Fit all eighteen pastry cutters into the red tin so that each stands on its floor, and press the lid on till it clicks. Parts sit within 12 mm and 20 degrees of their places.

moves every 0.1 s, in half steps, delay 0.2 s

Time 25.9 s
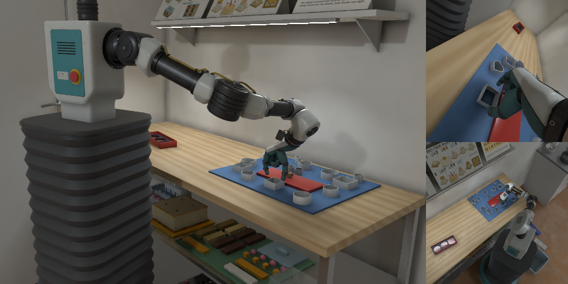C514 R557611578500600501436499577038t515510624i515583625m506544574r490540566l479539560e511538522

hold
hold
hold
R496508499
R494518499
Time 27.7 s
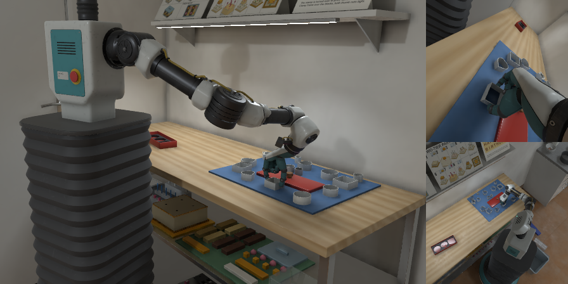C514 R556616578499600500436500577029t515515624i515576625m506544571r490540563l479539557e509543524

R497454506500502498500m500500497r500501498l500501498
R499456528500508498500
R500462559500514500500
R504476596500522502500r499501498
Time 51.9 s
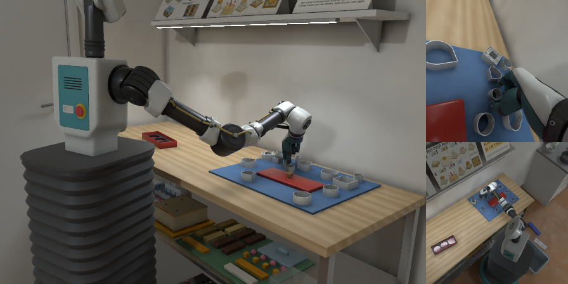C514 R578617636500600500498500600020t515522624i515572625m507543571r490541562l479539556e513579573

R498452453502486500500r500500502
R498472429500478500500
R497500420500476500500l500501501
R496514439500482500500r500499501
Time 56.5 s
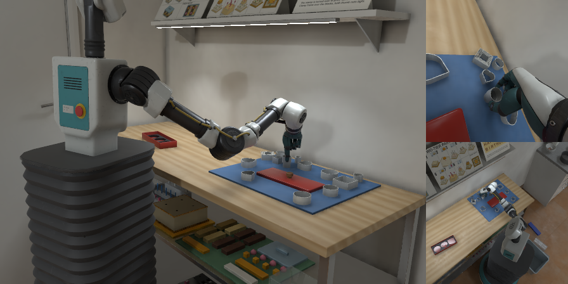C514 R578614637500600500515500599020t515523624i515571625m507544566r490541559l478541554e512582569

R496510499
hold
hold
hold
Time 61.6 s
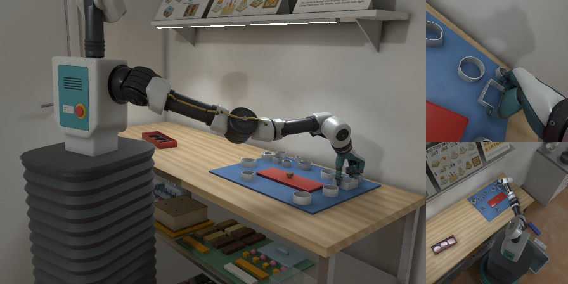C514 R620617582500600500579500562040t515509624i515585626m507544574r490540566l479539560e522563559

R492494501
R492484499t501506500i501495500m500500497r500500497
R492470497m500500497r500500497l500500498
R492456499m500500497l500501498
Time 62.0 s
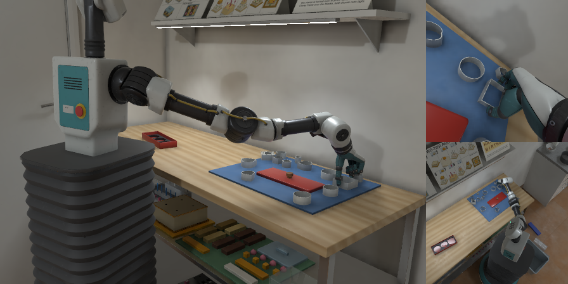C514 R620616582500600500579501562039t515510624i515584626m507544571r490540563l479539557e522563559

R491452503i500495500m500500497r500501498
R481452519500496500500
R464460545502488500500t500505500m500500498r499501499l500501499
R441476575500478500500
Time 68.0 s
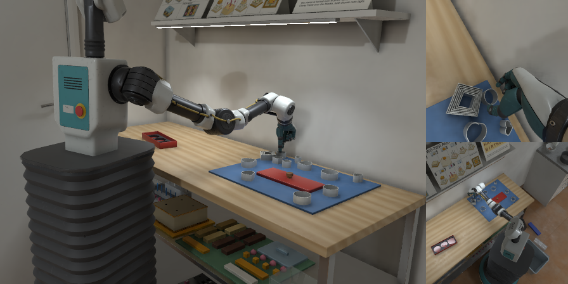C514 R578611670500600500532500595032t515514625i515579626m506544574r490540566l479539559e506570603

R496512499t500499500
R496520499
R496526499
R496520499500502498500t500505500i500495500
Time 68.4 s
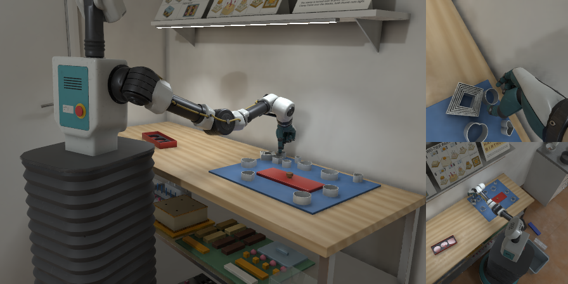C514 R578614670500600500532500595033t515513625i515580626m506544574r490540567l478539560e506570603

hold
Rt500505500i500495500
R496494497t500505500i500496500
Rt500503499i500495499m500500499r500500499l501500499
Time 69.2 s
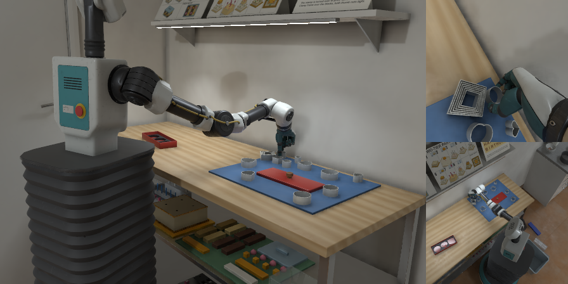C514 R578617670500600500532500595025t515519624i515573625m506544572r490540564l479539558e505571603

R496454497m500500497r500500497l500500498
R497452481m500500497r500500497l500500498
R498456451
R497472412m500500498r500501498l500501498
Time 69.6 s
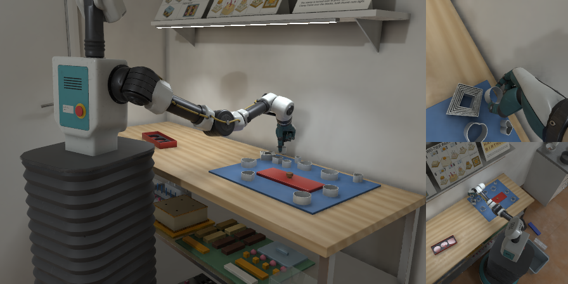C514 R578609669501600500532500595025t515519624i515573625m506544569r490540561l479539555e506571602

R497486376
R496500367
R496514390
R496518426
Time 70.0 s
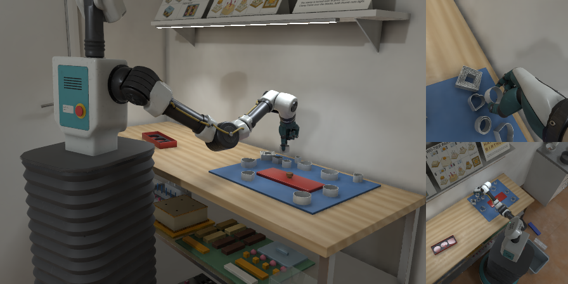C514 R579606646501600500533499595025t515519624i515573625m506544567r490541559l478540554e510582579

R496510467
hold
R496496501500500502500
hold
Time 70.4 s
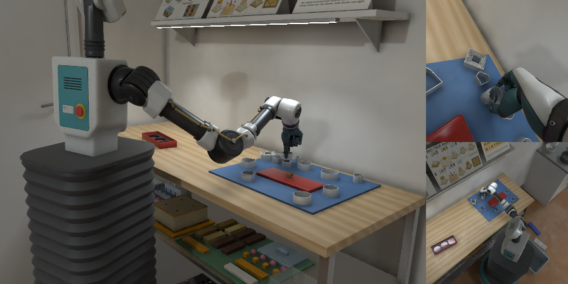C514 R578608637501600500532499595025t515519624i515573625m506544567r490541559l478540553e511583567

hold
R498500498
R498506500
R496512501
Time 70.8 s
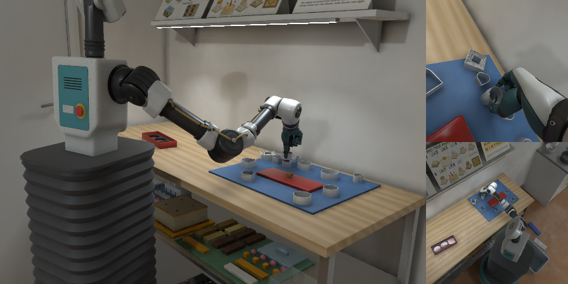C514 R578609637500600500532500595025t515519624i515573625m506544567r490541559l478540553e512583567

R496516501
R496520499t501506499i500495499r500501500
R498522500
R498522500
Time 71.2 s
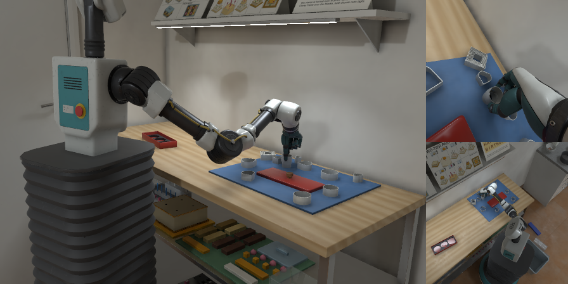C514 R578613637500600500532500595025t515519624i515573625m506544567r490541559l478540553e511584567

R498518500
R496510497
hold
hold
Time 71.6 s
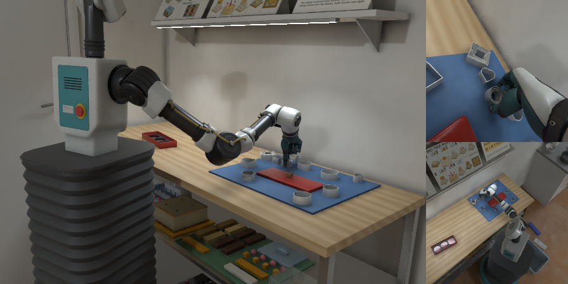C514 R578617637500600500532500595025t515519624i515573625m506544567r490542559l478540553e510585567

R498496500
hold
Rt500503500i500497500
Rt500501500i500499500
Rt500498500i500502500
Rt500496500i500504500
hold
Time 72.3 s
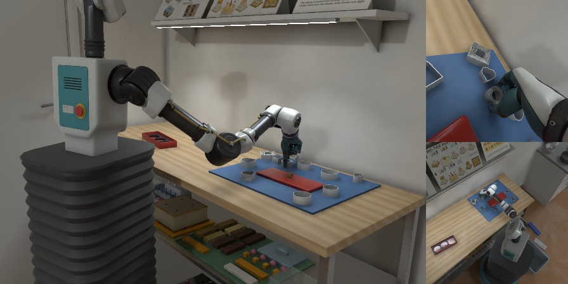C514 R578617637500600500532500595026t515518624i515574625m506544567r490542559l478540553e510585567

Rt500498500i500503500m500500501r500500501l500500501
Rm500500504r500498503l500500502
Rm500500505r500499505
R496486499m500500505r500499505
R496468499m500500504l500500502
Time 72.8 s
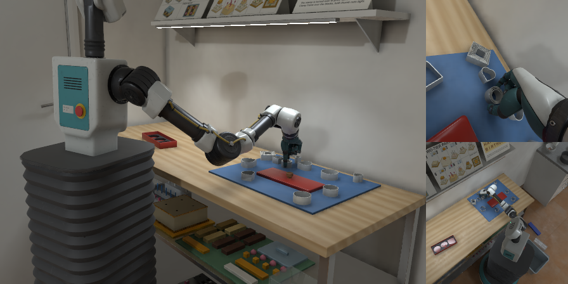C514 R578617637500600500532500595031t515515624i515578625m506544569r490541561l478540555e510585567

R505452493500508500500t500503500i500497500r500500502l501499504
R522448477502524500500t500506500i501494500m500500499r500500499l501499502
R546456457506544501500t500502500i500498500m500500501r500500501l501499502
R569468439508564503500t500506499i500494499m500500499r500500499l500500499
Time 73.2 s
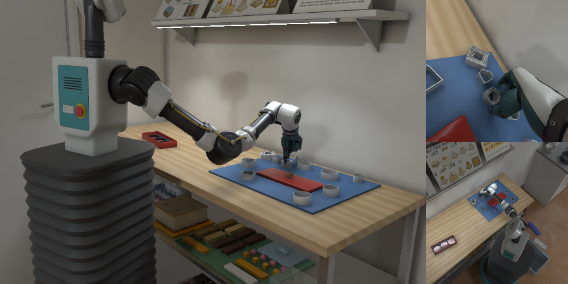C514 R579611636500600500536500593029t515516624i515577625m506544574r490540565l479540558e511583566

R587472428510578502500t500499500i500501500m500500502r500500501l500500501
R598466427512582500500m500500501l500500501
R604460424514584498500
R610456423513584496500
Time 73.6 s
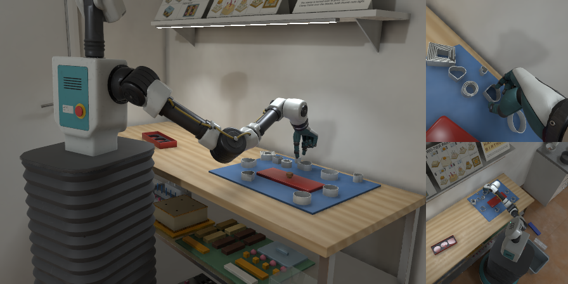C514 R595605624500600506575496566023t515520624i515574625m506544574r490540565l479539558e514579561

R602458426511576494500
R584466437507562493500
R571472443505552495500
R564474448503548494500
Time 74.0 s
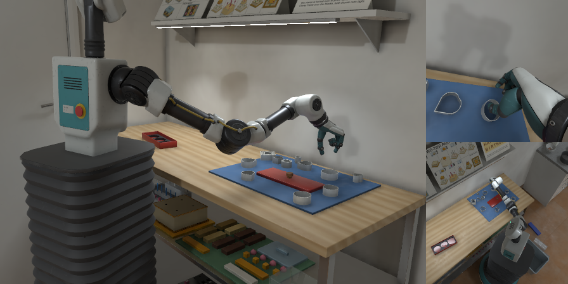C514 R618597609507599514598491516026t515518624i515575625m506544574r490540566l479539559e519571568

R547478459501538494500
R529484474501524496500
R517488483500516498500
R517486481500516498500
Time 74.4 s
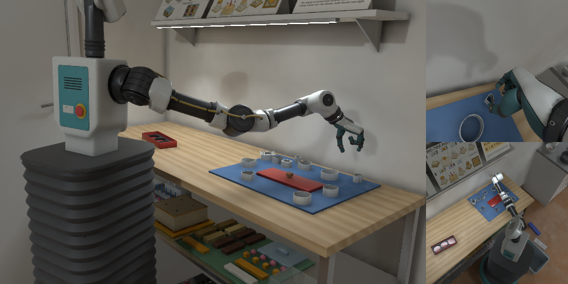C514 R631593599514598514598488485026t515518624i515575625m506544574r490540566l479539559e522559578

R513486484498514498500
R501490492
Re502488502
hold
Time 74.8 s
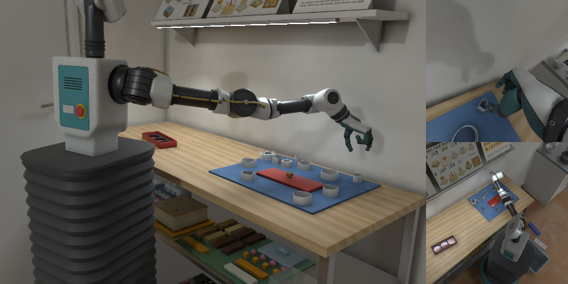C514 R636591596516598513596487475026t515518624i515575625m506544574r490540566l479539559e524544584

hold
hold
hold
R490498498
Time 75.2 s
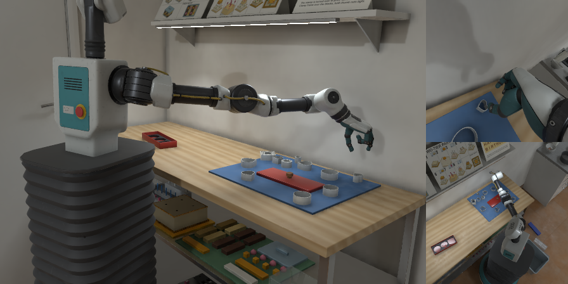C514 R636591596516598512596487475026t515518624i515575625m506544574r490540566l479539559e524546584

R490510498e501524496
R492528499e501560492
R492548499e502586490
R494554499e503584492
R494548499e503574492
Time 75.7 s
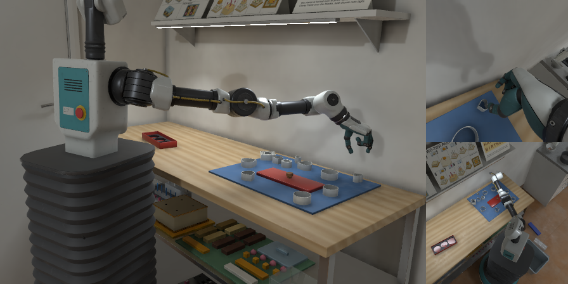C514 R635596596517598512596487475026t515518624i515575625m506544574r490540566l479539559e524557583

R492540497e504568490
R492528497e504564490
R492516497e506556491
R492502499
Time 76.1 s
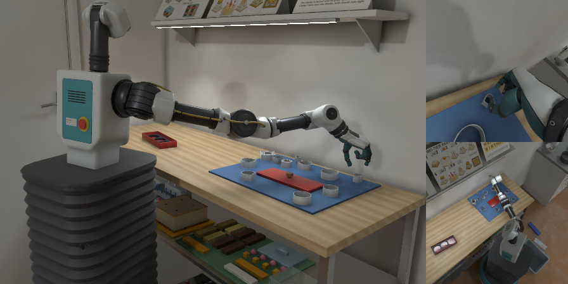C514 R635607596516598512596487475026t515518624i515575625m506544574r490540566l479539559e524573581

hold
hold
hold
R494498499
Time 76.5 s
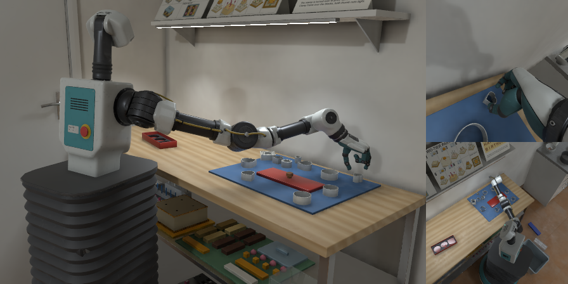C514 R635608596517598512596487475026t515518624i515575625m506544574r490540566l479539559e525577580

R496498499
R500508500502506498500
R502522498504512499500
R502522500504510499500
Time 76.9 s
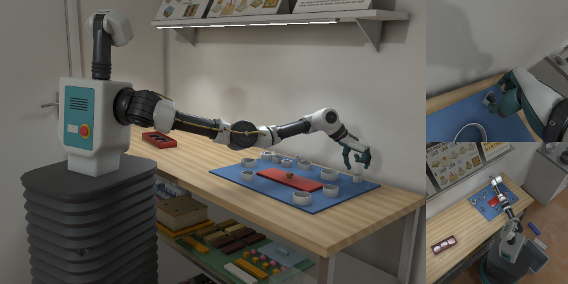C514 R636609596517598512596487474026t515518624i515575625m506544574r490540566l479539559e525576581

R498512500
R494508499
R492514499
R492518499
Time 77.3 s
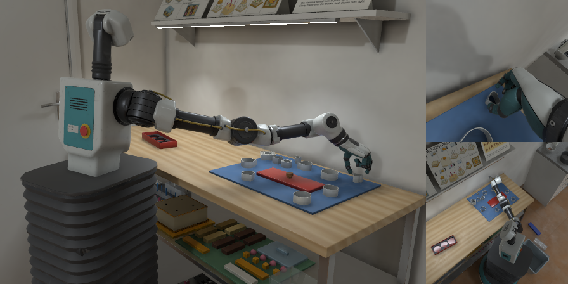C514 R637613596518598513594487469026t515518624i515575625m506544574r490540566l479539559e525573583

R492518499t500502500i500498500
R492508499t500505500i500495500
hold
Rt500504500i500495500
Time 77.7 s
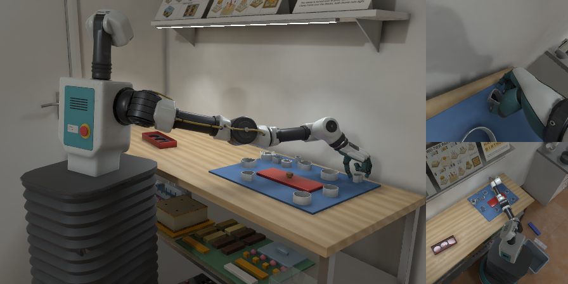C514 R637618596518598513594487469025t515519624i515575625m506544574r490540566l479539559e525574584

Rt500503500i500496500
R492496497t500503500
Rt500502500i500497500
Rt500503499i500496499m500500497r500500497l500500498
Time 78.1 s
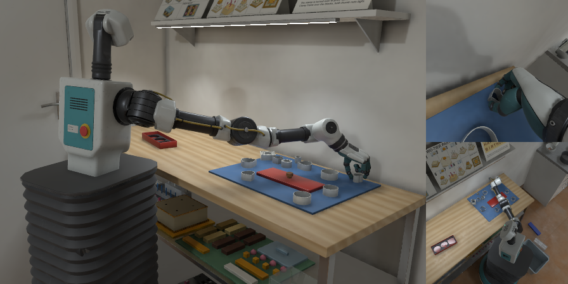C514 R637618596518597513594487469018t515523624i516570626m506544574r490540566l479539559e525574584

hold
R492486499t500504499i500495499m500500497l500500497
R492474499m500500497r500501498
R489460494m500500497r499501498l500501498
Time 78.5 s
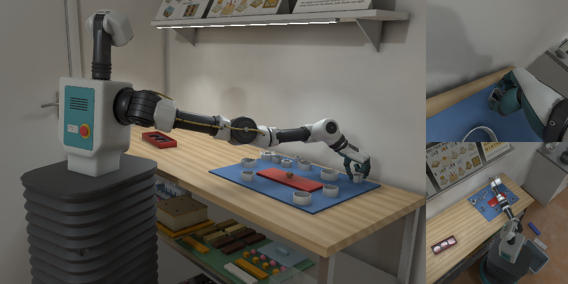C514 R637617596518597513594487469017t515524624i515568625m506544571r491540563l479539557e525574584

R483452491
R474454496500494500500
R465460504500482500500
R456466511500474500500
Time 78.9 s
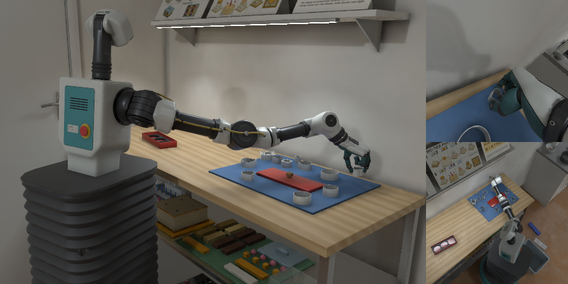C514 R635609595518597514595487471017t515524624i515568625m506544569r490541561l478540555e524579579

R444478517500464500500t500505499m500500499r500500499l501500499
R433490523500456502500t500506499i500495499
R431496525500452502500r500500498
R437496524502456502500i501495499m500500499
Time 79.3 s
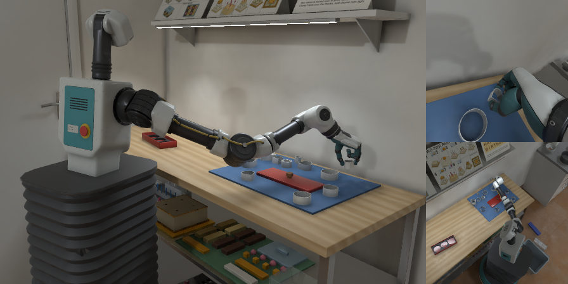C514 R624605599515598517599486494017t515524624i515568625m506544568r490541561l479540555e522588561

R448496520502466500500r500501499l500501499
R470496511502480500500
hold
R498496500
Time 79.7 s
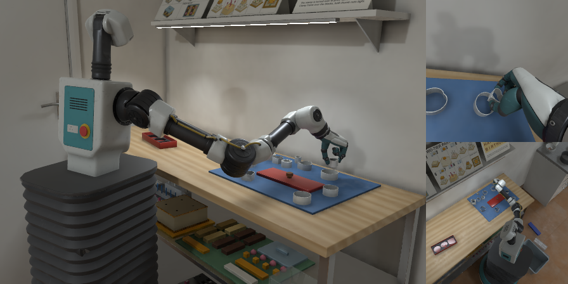C514 R614605603510598520597486518016t515524624i516568625m506544567r490542559l478541554e520586546

hold
hold
hold
R496494497
hold
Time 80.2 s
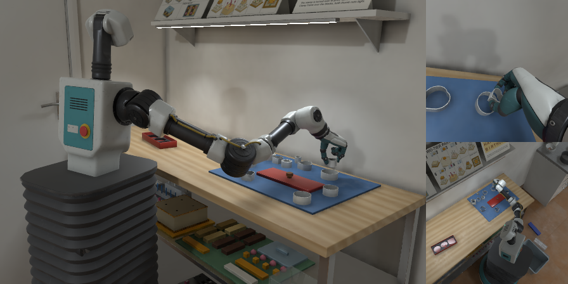C514 R614605603509598520597487519016t515524624i516568625m506544567r490542559l478541554e521586546

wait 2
R496494499
R496484497e499492504
R496470497e499480508
R496456497e496468511
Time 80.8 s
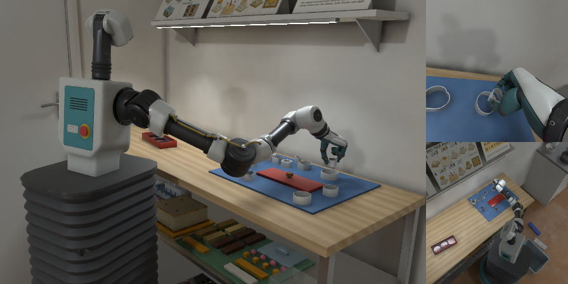C514 R614605603509598520597487518016t515524624i516568625m506544567r490542559l478541554e521585546

R494448499e495462515
R496440499e497456516
R496442501e497456518
R498446500e497456516
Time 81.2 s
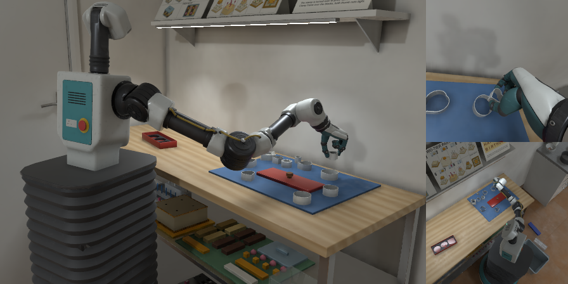C514 R614596603510597520597487518016t515524624i516568625m506544567r490542559l478541554e520577548

R496452499e496458511
R496456499e496458510
R496456499e496458510
R498456500e496458510
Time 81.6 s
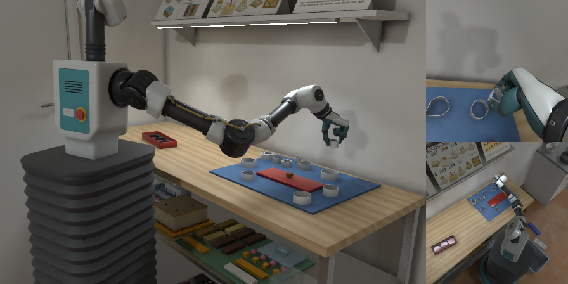C514 R614585603509597520597487519016t515524624i516568625m506544567r490542559l478541554e519568550

R496456499e496458510
R496454499e497456508
R496454499e497454508
R496456499e497454508
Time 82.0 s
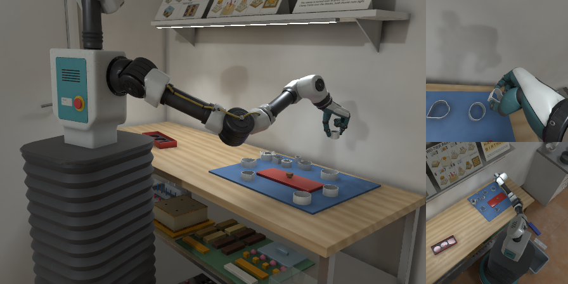C514 R614576603509598520597487518016t515524624i516568625m506544567r490542559l478541554e518560552

R496462499e497456508
R498472500e497464506
R498486500e497480506
hold
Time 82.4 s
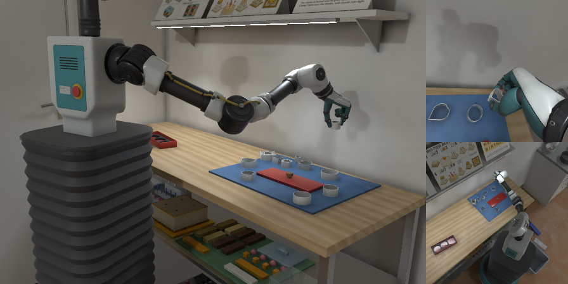C514 R614568603509598520597487519016t515524624i516568625m506544567r490542559l478541554e518551553

hold
hold
hold
hold
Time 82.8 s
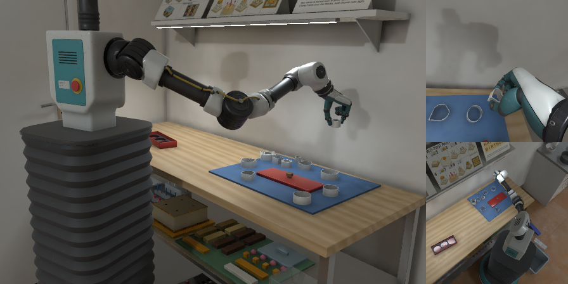C514 R614568603509598520597487518016t515524624i516568625m506544567r490542559l478541554e517551553

R468512519500484500500
R438536540500464500500t501506500m500501499
R404566561500442500500
R379582577500424500500
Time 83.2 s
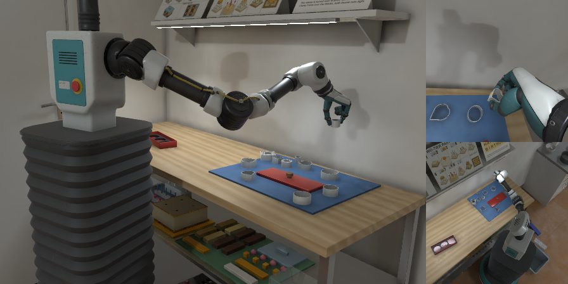C514 R609572607507598521595487530016t515524624i516568625m506544567r490542559l478541554e516552549

R366592583500416500500
R362594582502414500500
R365594576502416502500
R370592573502418502500
